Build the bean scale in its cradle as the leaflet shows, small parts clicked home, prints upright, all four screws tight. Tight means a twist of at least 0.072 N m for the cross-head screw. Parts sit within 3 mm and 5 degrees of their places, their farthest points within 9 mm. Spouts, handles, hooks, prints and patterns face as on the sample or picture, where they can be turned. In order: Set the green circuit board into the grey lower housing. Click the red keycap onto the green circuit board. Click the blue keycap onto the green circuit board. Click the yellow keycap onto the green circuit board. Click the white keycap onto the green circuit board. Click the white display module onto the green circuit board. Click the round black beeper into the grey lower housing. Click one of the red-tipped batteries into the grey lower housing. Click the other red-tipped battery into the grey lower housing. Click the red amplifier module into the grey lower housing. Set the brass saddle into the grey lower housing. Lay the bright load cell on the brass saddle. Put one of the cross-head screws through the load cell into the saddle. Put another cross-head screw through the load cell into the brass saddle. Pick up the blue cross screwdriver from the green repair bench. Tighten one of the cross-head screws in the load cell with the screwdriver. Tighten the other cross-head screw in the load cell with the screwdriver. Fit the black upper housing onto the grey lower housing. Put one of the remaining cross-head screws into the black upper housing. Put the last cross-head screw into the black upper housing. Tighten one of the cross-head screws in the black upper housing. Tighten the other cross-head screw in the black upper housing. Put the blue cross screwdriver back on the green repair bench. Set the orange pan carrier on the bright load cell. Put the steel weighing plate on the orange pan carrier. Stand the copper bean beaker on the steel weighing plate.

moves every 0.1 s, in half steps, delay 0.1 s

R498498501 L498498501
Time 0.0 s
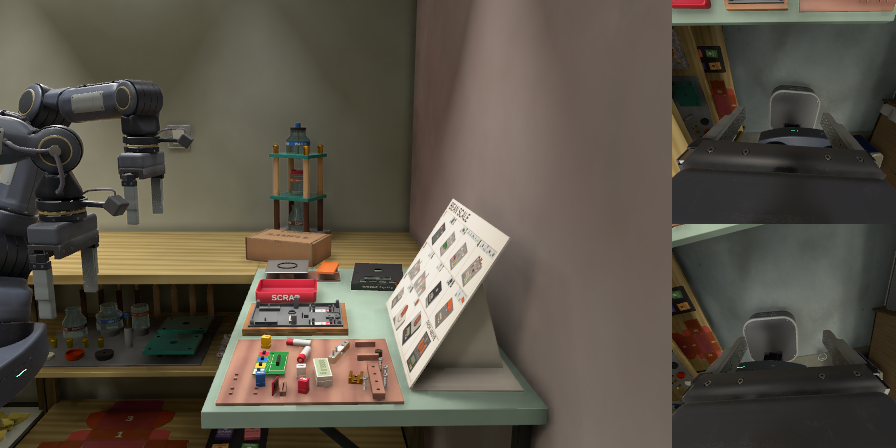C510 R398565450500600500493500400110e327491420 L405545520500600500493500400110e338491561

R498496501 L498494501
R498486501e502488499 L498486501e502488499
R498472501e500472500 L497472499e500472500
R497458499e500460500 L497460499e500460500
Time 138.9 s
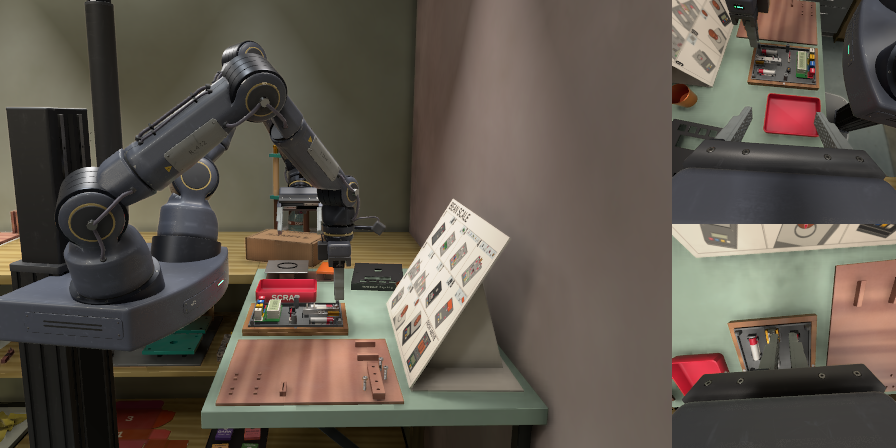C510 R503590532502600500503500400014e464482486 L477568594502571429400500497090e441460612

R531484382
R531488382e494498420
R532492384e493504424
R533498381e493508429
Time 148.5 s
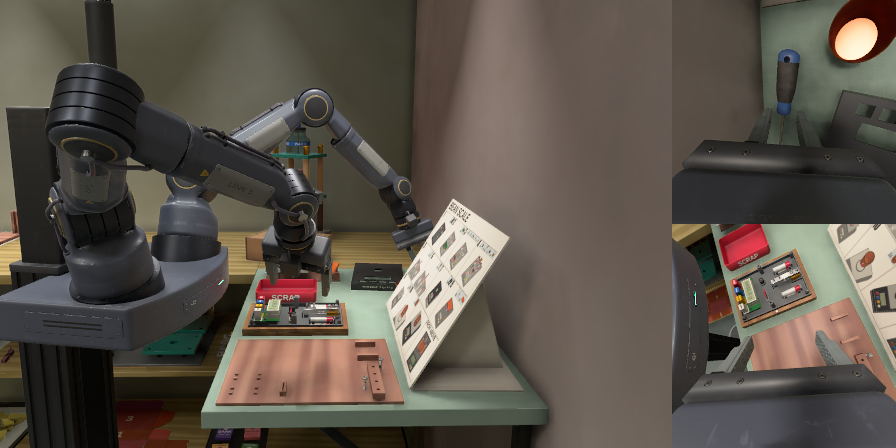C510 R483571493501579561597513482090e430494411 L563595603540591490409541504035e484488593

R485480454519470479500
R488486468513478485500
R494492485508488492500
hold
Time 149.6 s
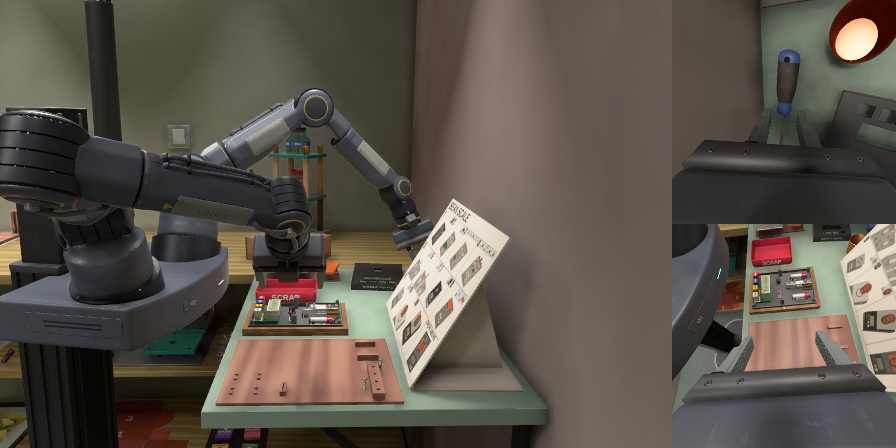C510 R480567484498571571600500503090e418506401 L564595603540591490409541504035e484488593

R496498502
hold
hold
L501510497
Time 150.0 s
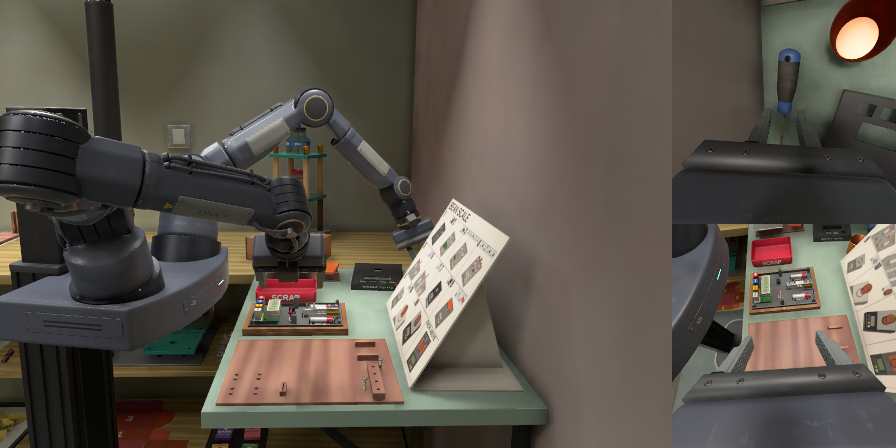C510 R480567484498571571600500503090e418506401 L564595603540591490409541504035e484488593

L506522498
L512536497
L516538497
L514534496
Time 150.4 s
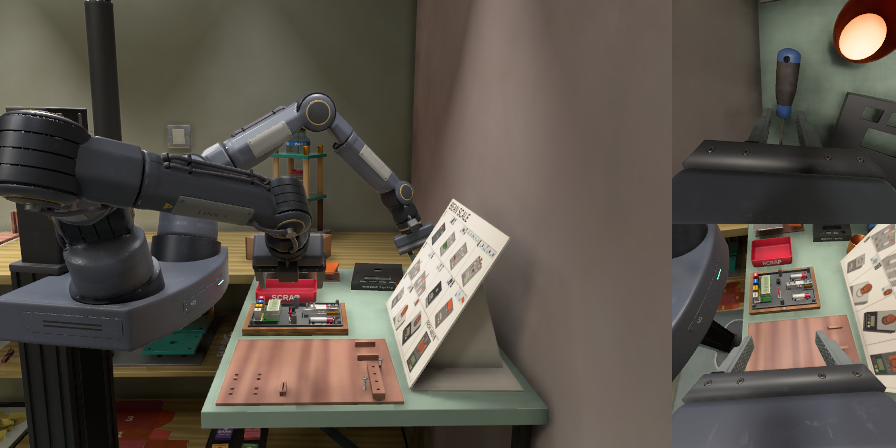C510 R480567484498571571600500503090e418506401 L565599603540591490409541504035e487492593

L508522499
L504510498
hold
hold
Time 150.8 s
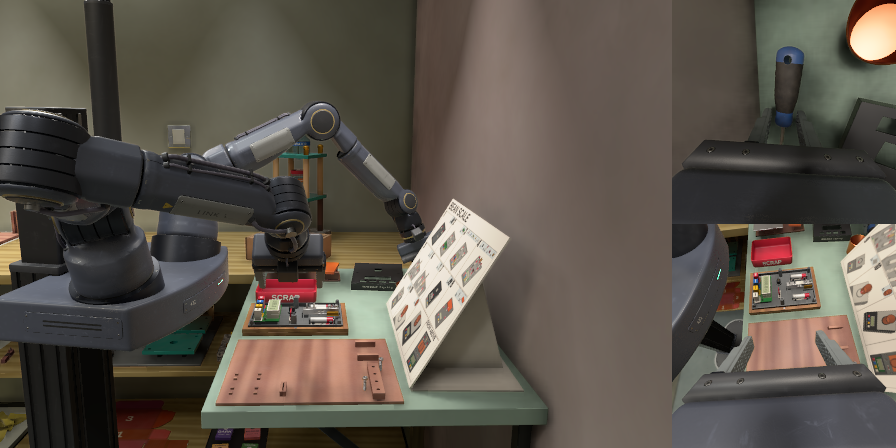C510 R480567484498571571600500503090e418506401 L567604602540591490409541504035e489496593

hold
L497502499
L497500499499500498465
hold
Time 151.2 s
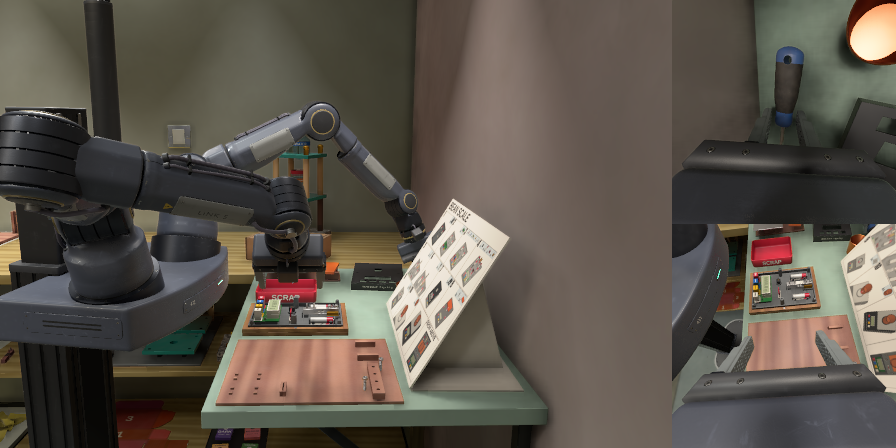C510 R480568484498571571600500503090e418506401 L567604602540591491409540504035e489496593

hold
L497500499
hold
hold
hold
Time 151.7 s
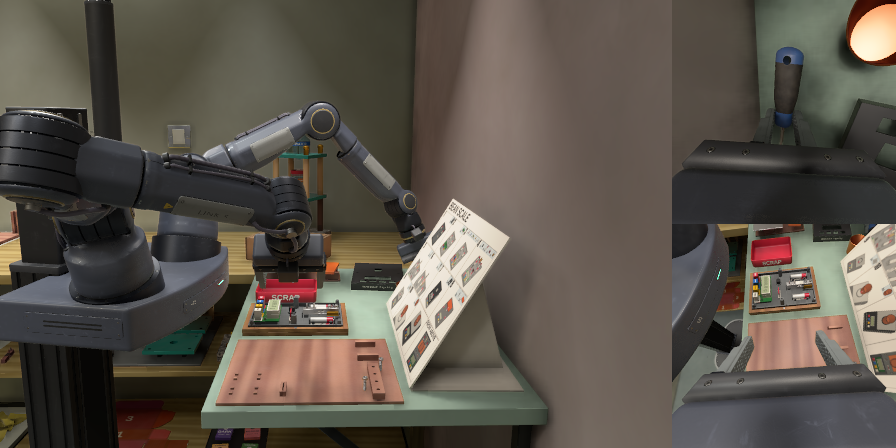C510 R480567484498571571600500503090e418506401 L567604602541591490409541504026e489496593

hold
R498500501499500498472 L498482501
L498462501
L498436501
L492424497498500501500
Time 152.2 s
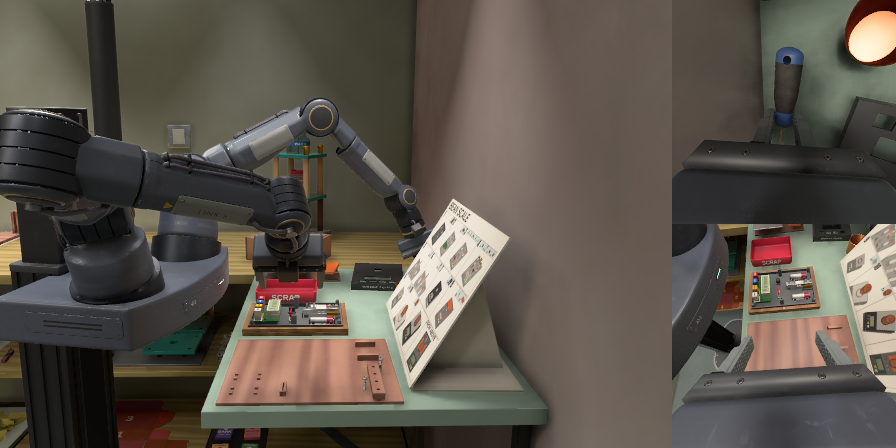C510 R480568484498571571600500503090e418506401 L567599602540591490409541504026e488494593

L468428486495500504500e468444486
L437440471490500507500e457436492
L405458456484502509500e445432504
L387470446481502511500
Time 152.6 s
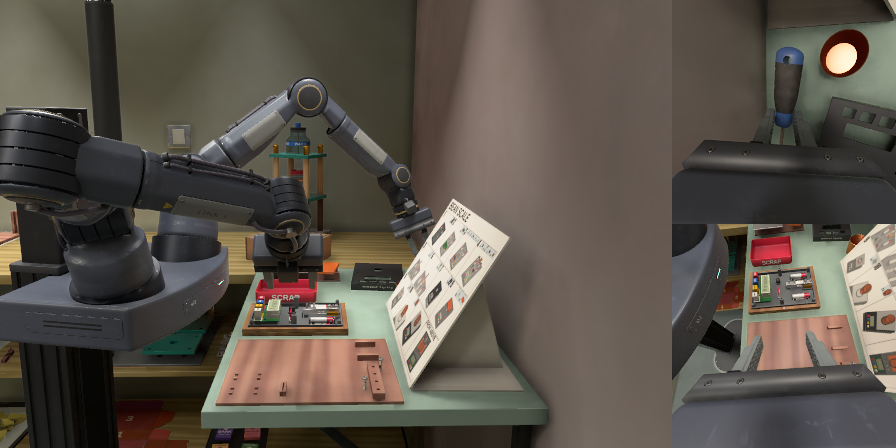C510 R480568484498571571600500503062e418506401 L561587599538591487408539502026e481482591

L380476441479502511500
L379474437479504511500
L380476434480504513500
L379474428478504514500
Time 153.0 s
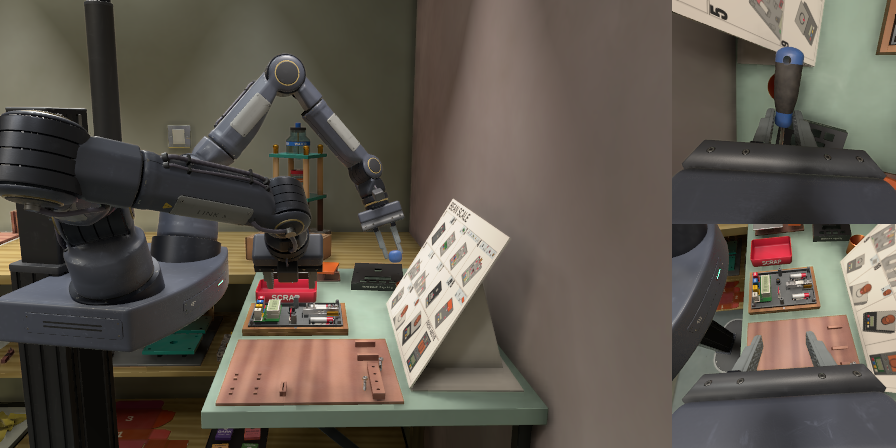C510 R480568484498571571600500503062e418506401 L535581586530591472405531499026e467469595

L387474425478504514500
L388474418477504512500e446468506
L393474414477504512500
L399474409478504514500
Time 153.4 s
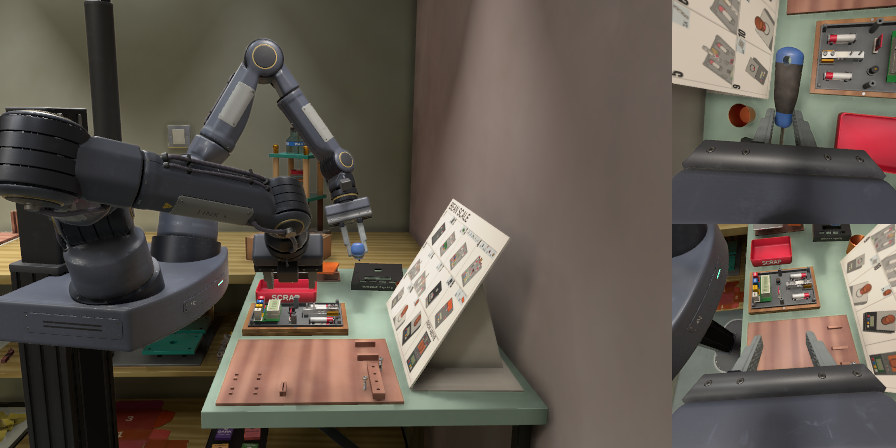C510 R480568484498571571600500503062e418506401 L511576570522588458403522497026e454461598

L404474404476504515500
L405472397476502515500
R498498501 L412472399476502515500
L416472397475504513500
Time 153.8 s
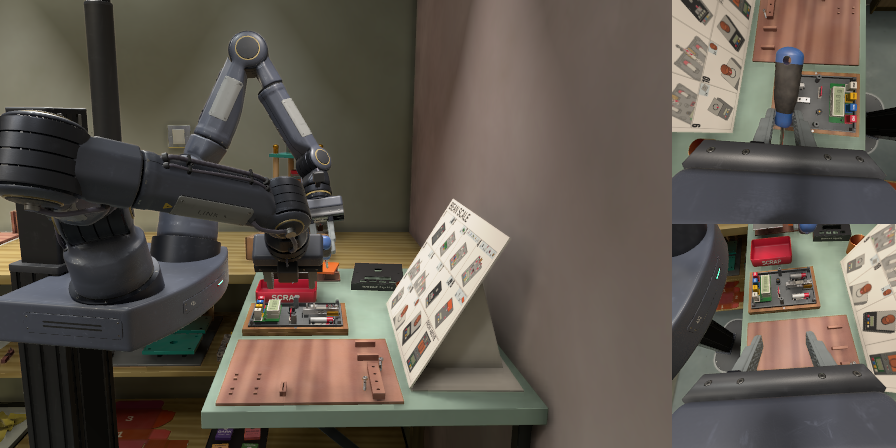C510 R480568484498571571600500503062e418506401 L492570550512582444401512495026e446457599

L420474397475504513500
R499498503 L430476408479504511500
R495494513 L447480429484502509500
R492490527 L466486452489502505500e506500489
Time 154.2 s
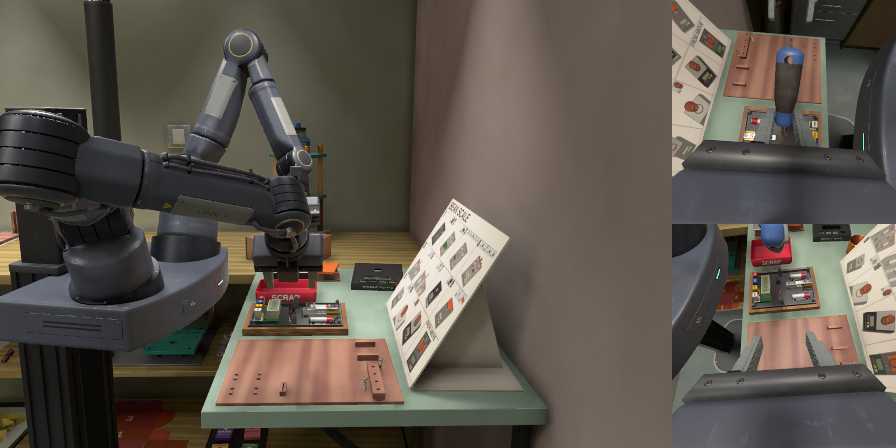C510 R480567485499571571600500502062e418506401 L477566530504573432400502497026e444456599

R486480554 L484492479494500502500
R481472576
R476468591
R476468595 L499500503
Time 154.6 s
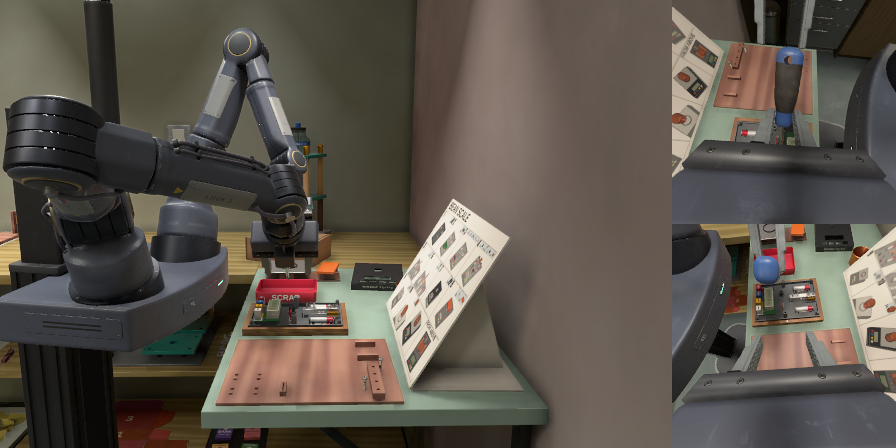C510 R478564494498571571600500503062e421502403 L474564526502571430400500497026e444456598

R482476584
R487484575
R492494562
R494498551
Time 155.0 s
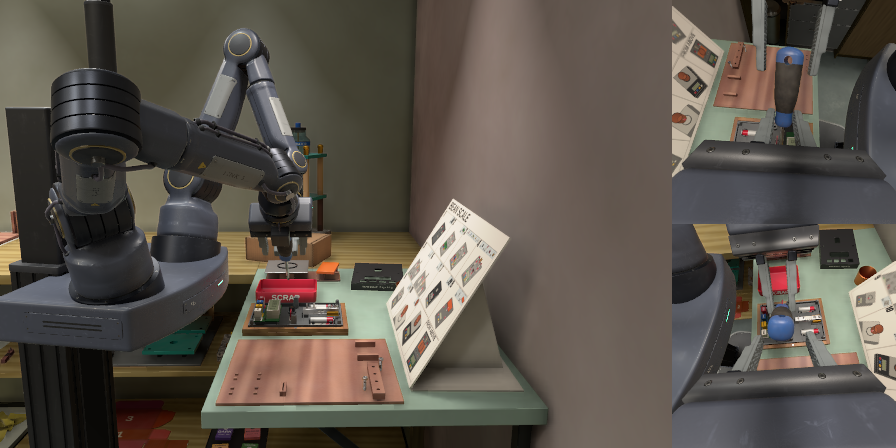C510 R474559513498571570600500503062e430495410 L474564526502571430400500497026e445456598

R497498538
R499498527
R498498516
hold
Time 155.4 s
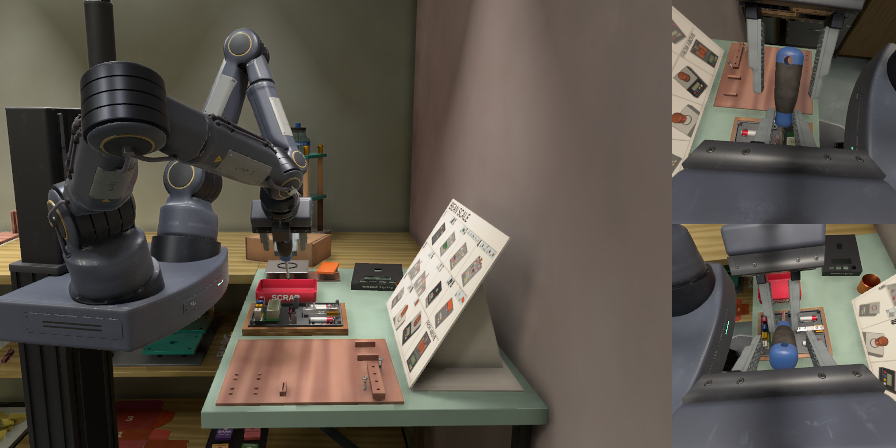C510 R474559521498571571600500503062e436493415 L474564526502571430400500497026e445456598

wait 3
R498498501500500500460
R498498501500500500460
R498500501500500500460
hold
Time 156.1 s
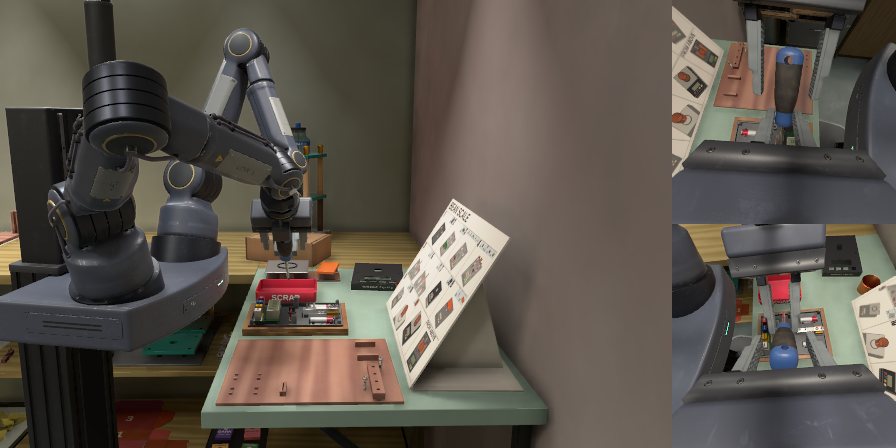C510 R474559521498571571600500502060e437493416 L474564526502571430400500497026e445456598

R498500501500500500460
R498498501500500500462
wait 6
L497500499500500500522
hold
hold
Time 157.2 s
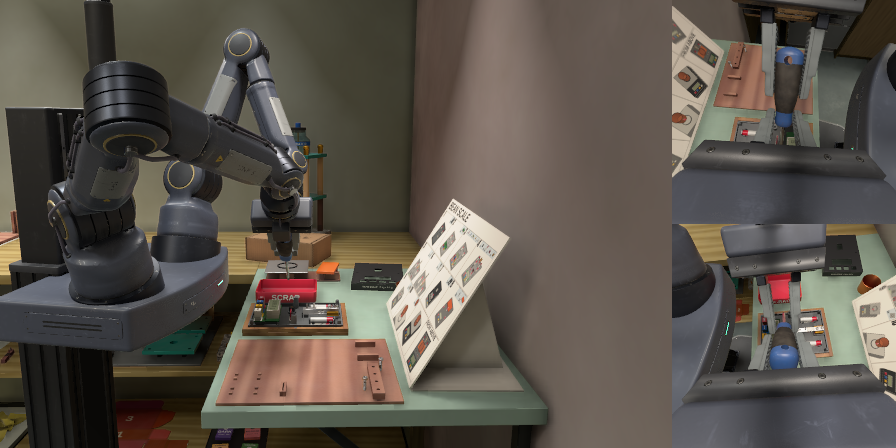C510 R474559521498571571600500503033e437493416 L474564526502571429400500497026e445456598

R498498501 L498498501
hold
hold
hold
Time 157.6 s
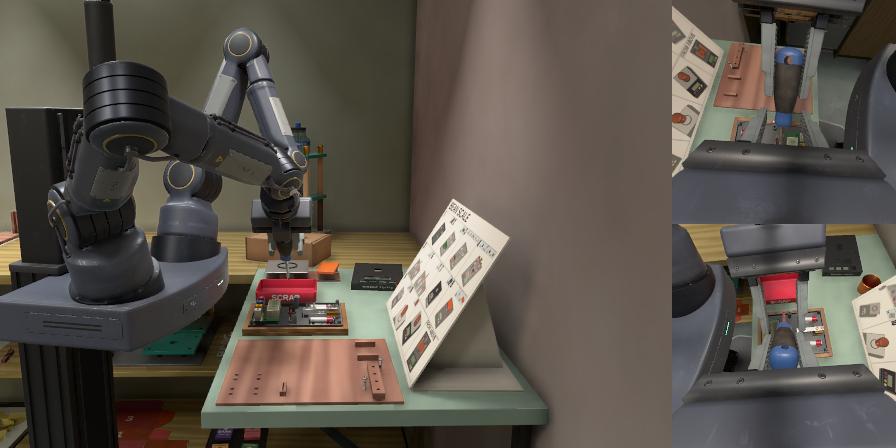C510 R474559521498571571600500502033e437493416 L474564526502571430400500497048e444456598

hold
L498498510
L499496522
L499494548
L501490578
L502488604500500500540
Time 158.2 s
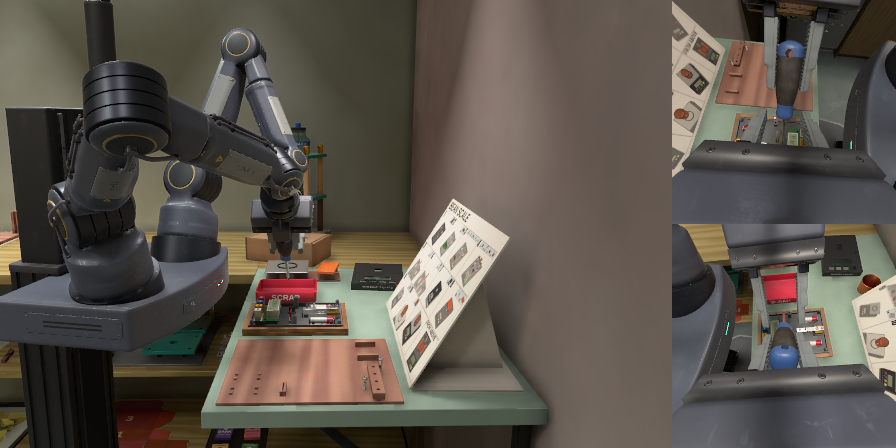C510 R474559521498571571600500503033e437493416 L474564531503571430400500497048e442455600

L503490617500502500540
R501498502498496496500 L504494625500502500540
R505494502496488491500 L505500627500500500534
R512490508490472478500e523504512 L503508627
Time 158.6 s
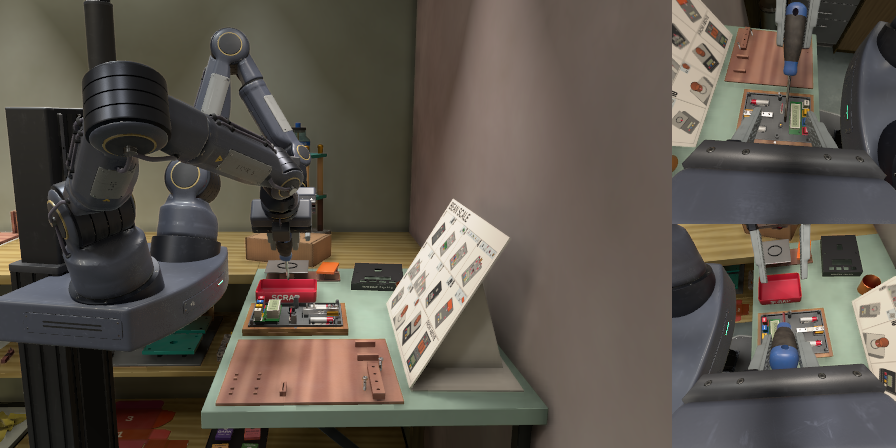C510 R474559521498571570600499503033e437493416 L475562553502571429400501497070e433454605

R519484514484456463500e535502524 L503514623
R528478519478438450500 L505520622
R534474522473422442500 L503522617
R538476527470414441500 L501520593
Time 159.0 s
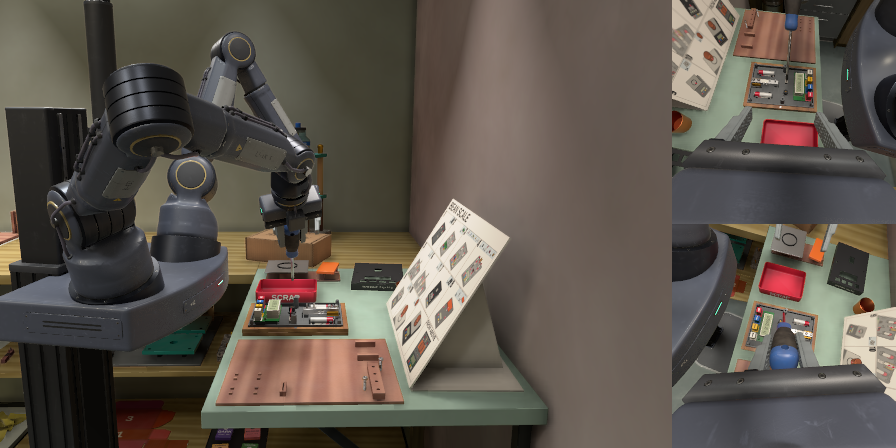C510 R477557523496577563595482527033e444493420 L476564576503570429400500497090e435456608

R541478528468406442500 L500514565
R541484528469402448500 L500508535
R539488529470400456500
R538494532471398463500
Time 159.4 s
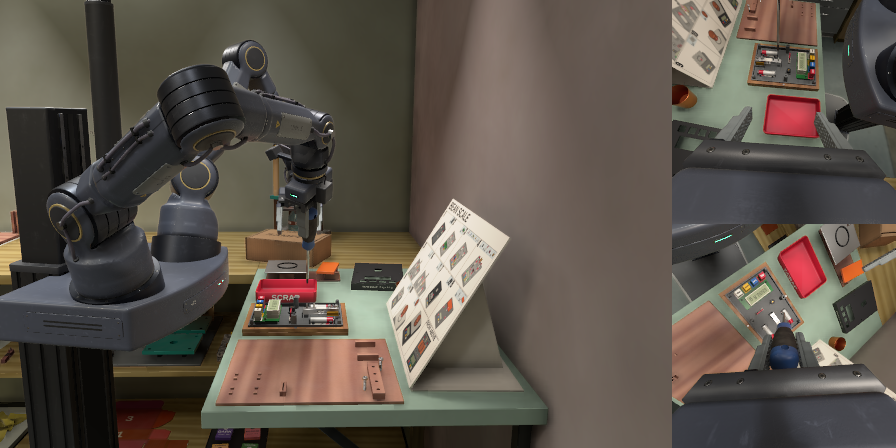C510 R487552529497592539538465585033e456492434 L477568594502570429400500497090e441460611

R538496533469392468500e558520593
R538502532470396476500e551524593
R534506529472402481500
R528512525475418487500 L497498499
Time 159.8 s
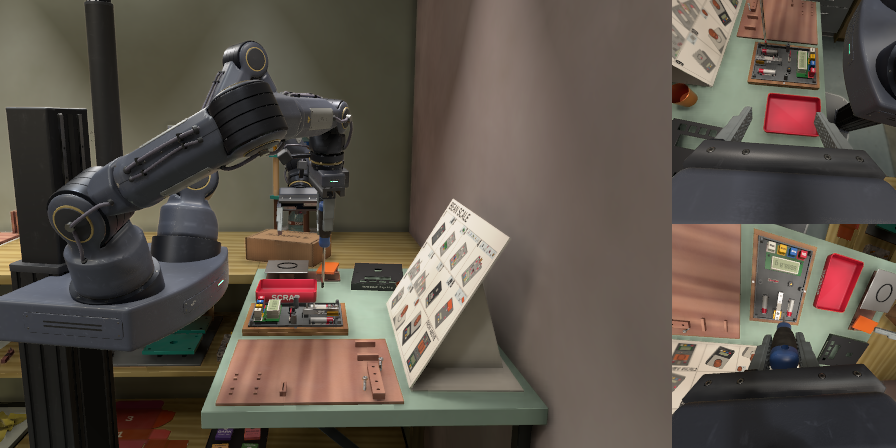C510 R495552536497599516463484591033e468496453 L477568594502571429400500497090e441460611

R521518517481438491500
R513524510489460496500
R505526502495480498500
R500522500499494498500
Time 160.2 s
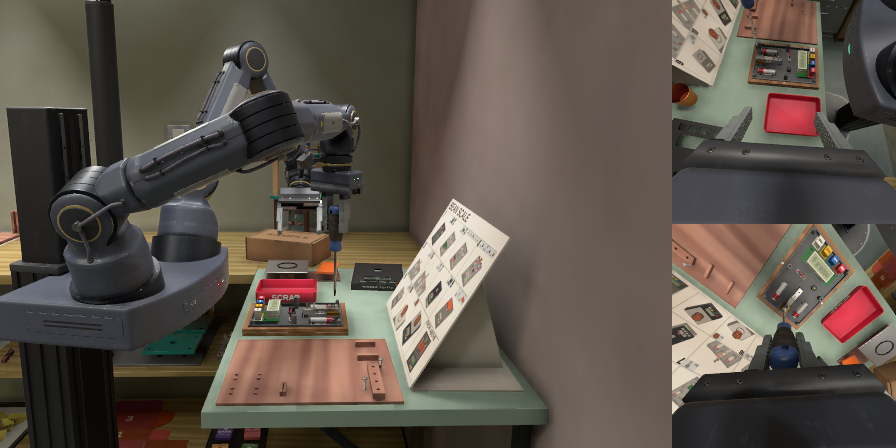C510 R500556540500600501425499566033e473498466 L477568594502571429400500497090e441460611

hold
hold
hold
hold
hold
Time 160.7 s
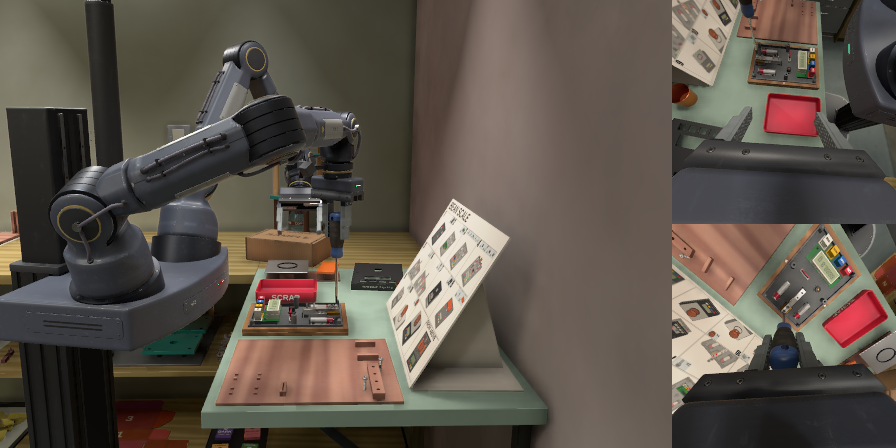C510 R501559540501600500423500564033e473499466 L477568594502571429400500497090e441460611

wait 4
R497498497 L498498496
R498498494
hold
hold
hold
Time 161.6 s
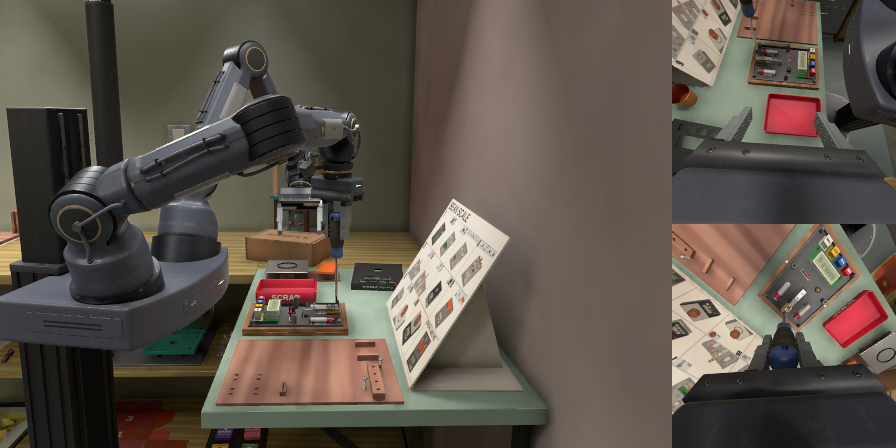C510 R501559539501600500423500564033e473499466 L477568594502571429400500497090e441460611

hold
R497498499
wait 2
R498504501
R498508501
R498510501
R497508499
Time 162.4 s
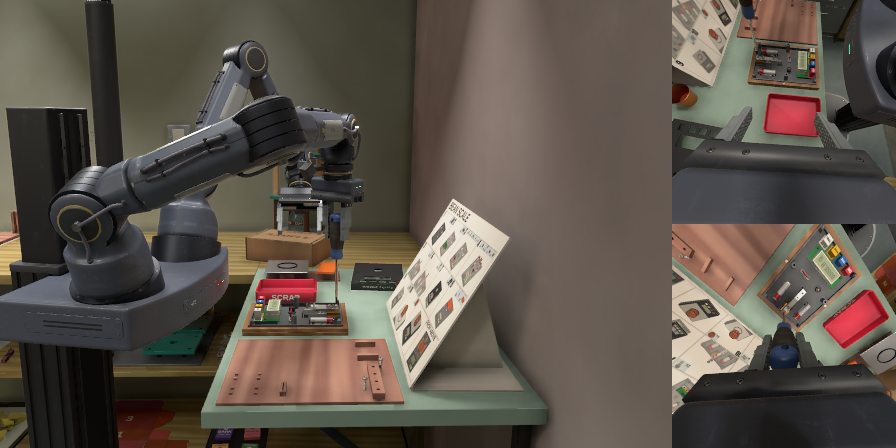C510 R501560540500600500423500564033e473500466 L477568594502571429400500497090e441460611

R497508499
R497506499500508500500e504510498
R497506499500546500500e501502502
R498506496500588500500
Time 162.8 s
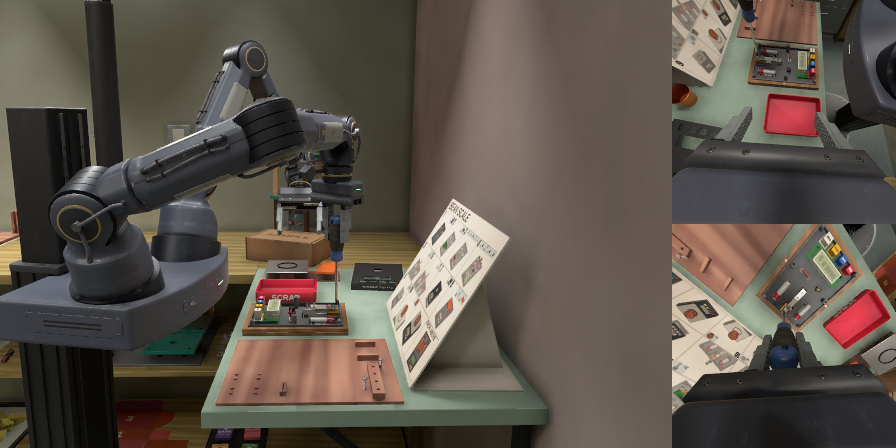C510 R501561540501600500424500565033e474500466 L477568594502571429400500497090e441460611

R498506496500614500500
R497506497500620500500e492480506
R497506499500622500500
R497504499500618500500
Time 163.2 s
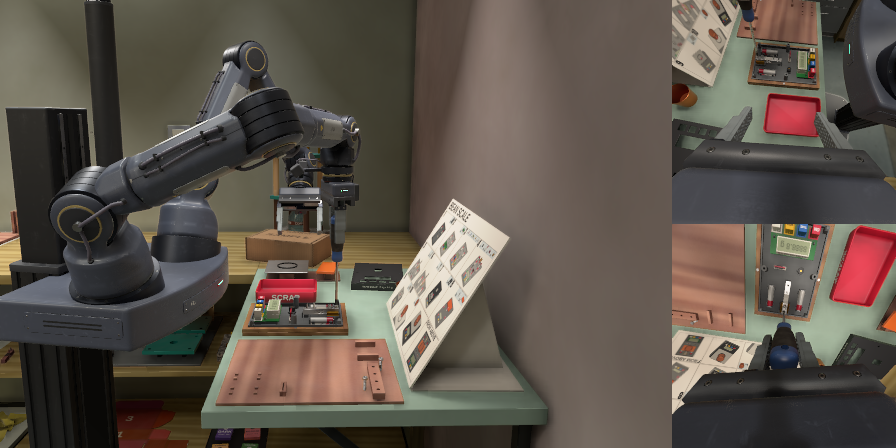C510 R501561540501600500485500599033e472496467 L477568594502571429400500497090e441460611

R497504499500620500500e491480508
R497504497502618499500
R497504497502620499500
R497504499500620500500e490480511
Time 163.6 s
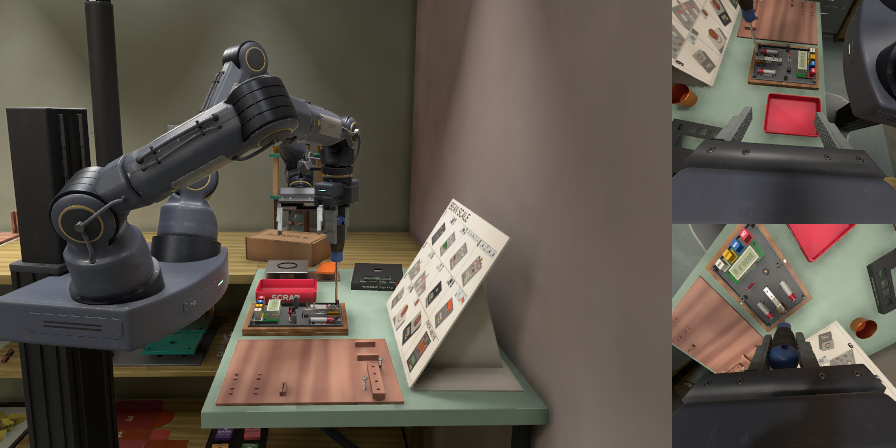C510 R501561540501600499563500578033e470492469 L477568594502571429400500497090e441460611

R497504499500622500500
R497504499502618499500
R497504499502618499500
R497504499502620499500e489480514
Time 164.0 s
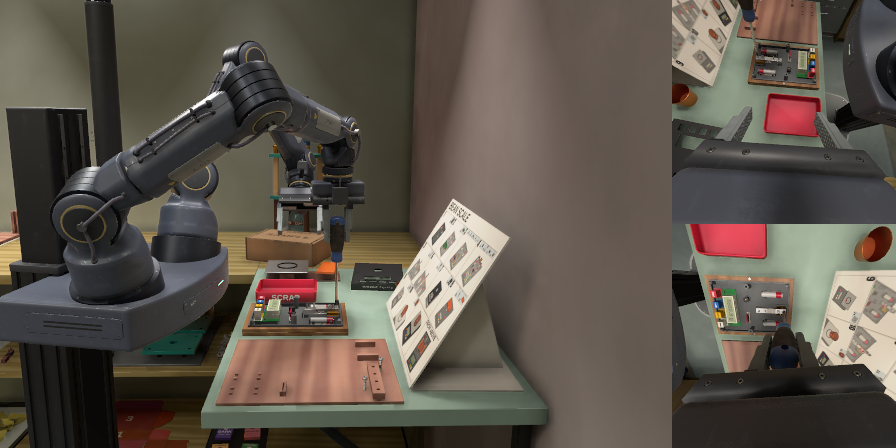C510 R501561540500600499600500505033e467486471 L477568594502571429400500497090e441460611

R497504499502620499500
R497504499502618499500
R497504499502618499500
R498504501502622499500e486480517
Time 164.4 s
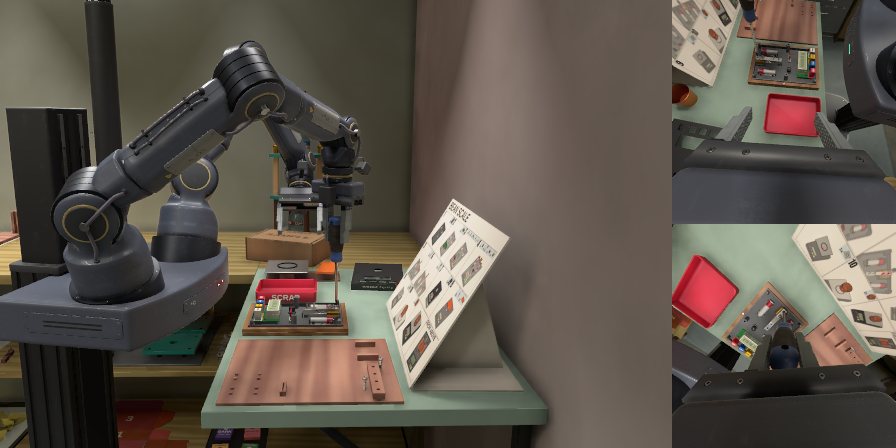C510 R500561540499600499578500438033e464481474 L477568594502571429400500497090e441460611

R500504500502620499500
R499504498502618499500
R497504499501620497500
R497504499499620498500e483480521
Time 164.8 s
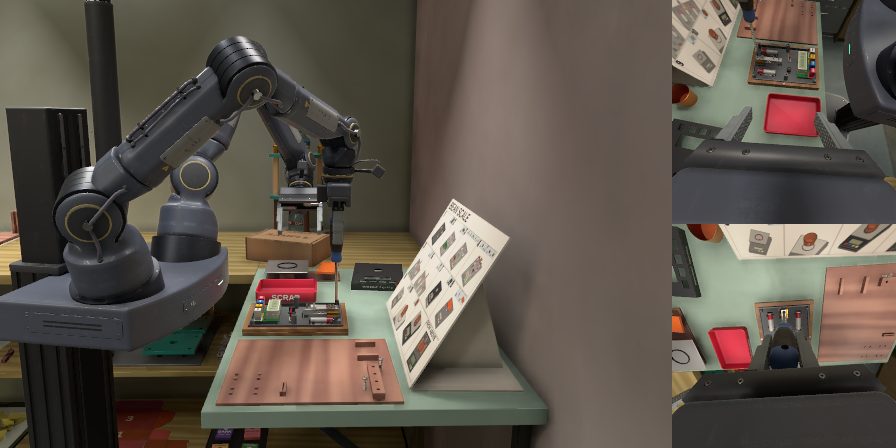C510 R501561540499600500495500400033e460477478 L477568594502571429400500497090e441460611

R497504499499620498500
R499504498502622499500
R499504498501620497500
R499504498499618498500
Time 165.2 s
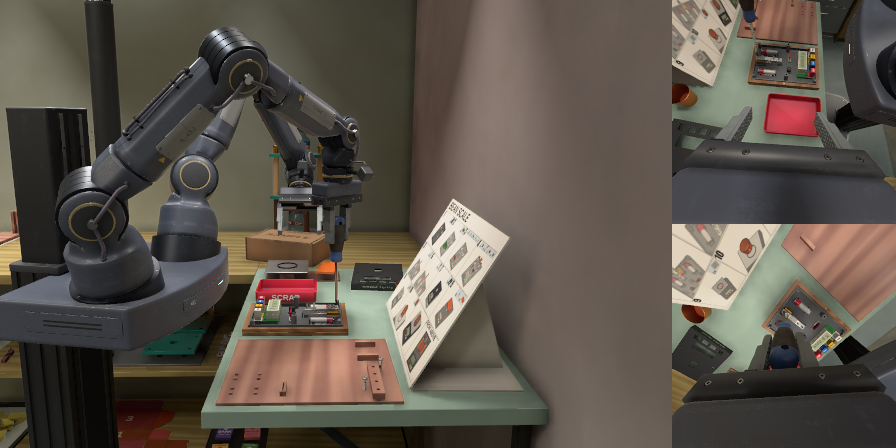C510 R500561540499600500422500437033e456472482 L477568594502571429400500497090e442460611

R499504498499618498500e483488525
R498504496499620498500
R498504496499622498500
R497504497499614498500e466480552
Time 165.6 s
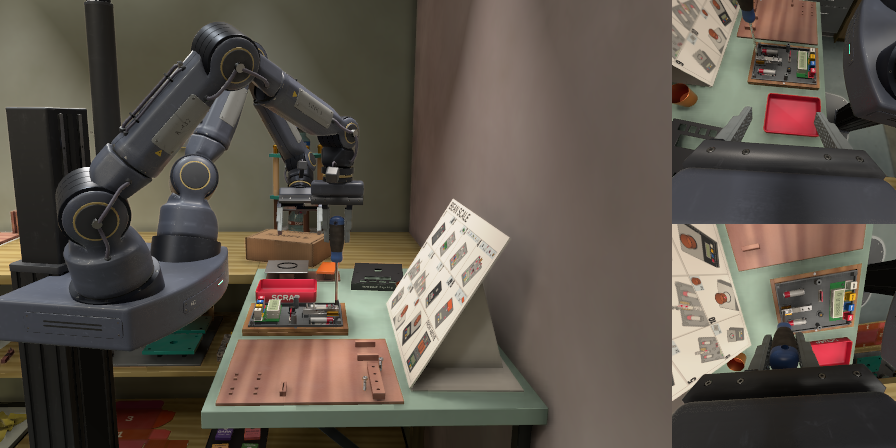C510 R501561540500600500401500514033e452469488 L477568594502571429400500497090e441460611

R497496499499574498500e466482547
R497488499499522498500e474488531
R499488498500460500500e488496512
R497492497500412500500
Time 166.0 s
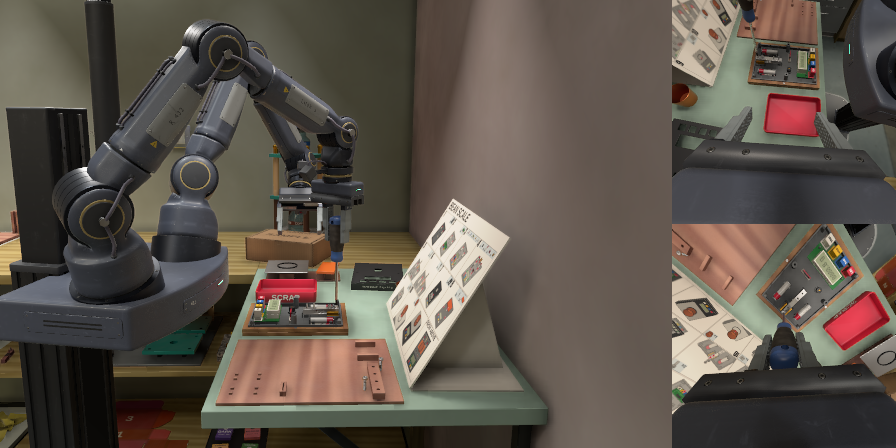C510 R501560540501600500421500562033e446466495 L477568594502571429400500497090e441460611

R497496497500386500500
R497498497500384500500
R499498498500382500500
R497498499501382502500
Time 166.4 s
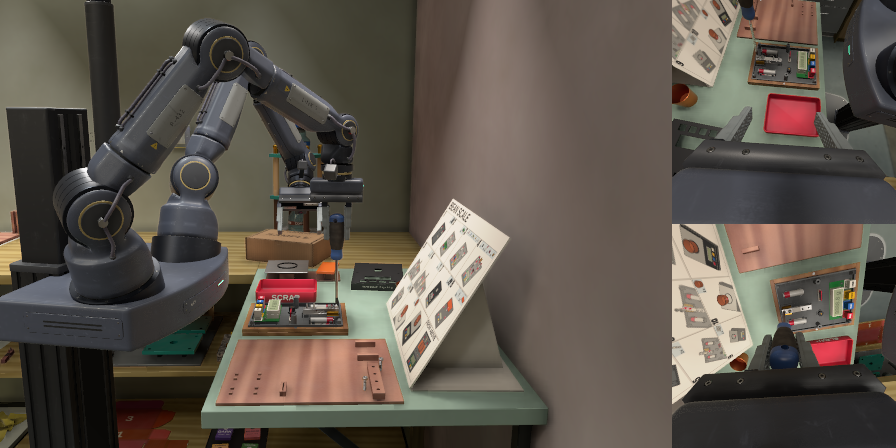C510 R501560540500600500400500496033e448467492 L477568594502571429400500497090e441460611

R497498499501380502500
R497498499500384500500
R497498499500380500500e524518470
R497498497500382500500
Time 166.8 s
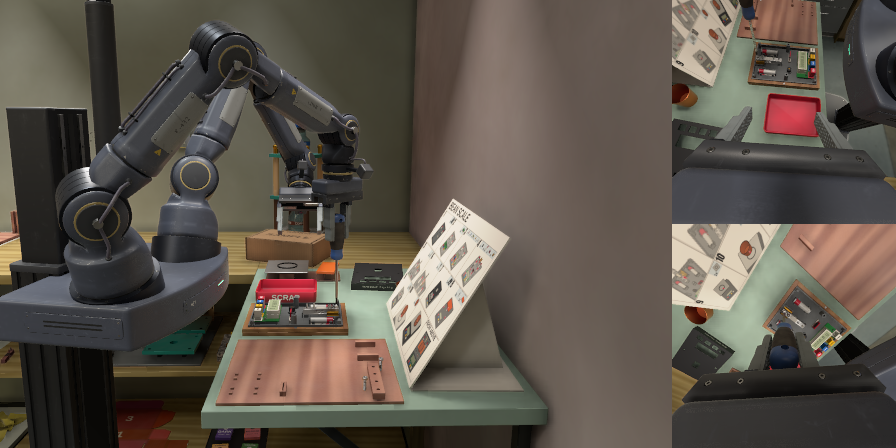C510 R501559540500600500436500423033e452469487 L477568594502571429400500497090e441460611

R498500496500384500500
R497500499500382500500
R497498499500380500500
R499498498500380500500
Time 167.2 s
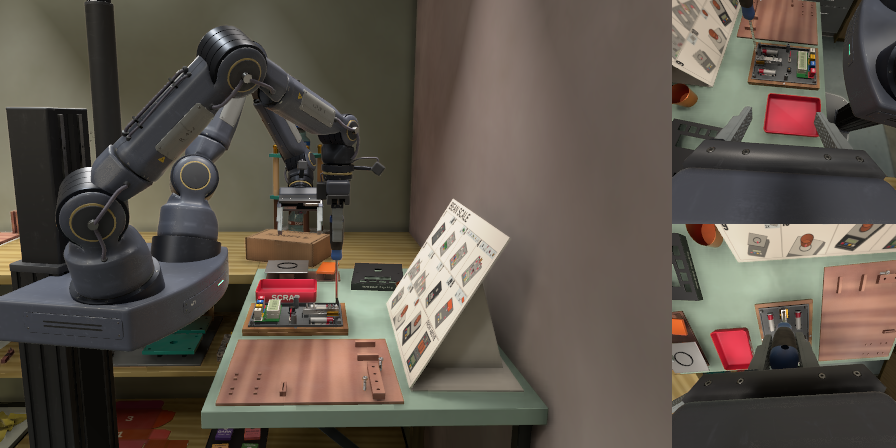C510 R500560540499600500513500401033e456473481 L477568594502571429400500497090e441460611

R498498496500382500500e525526476
R497498499500382500500
R497498499500382500500
R497500499500380500500
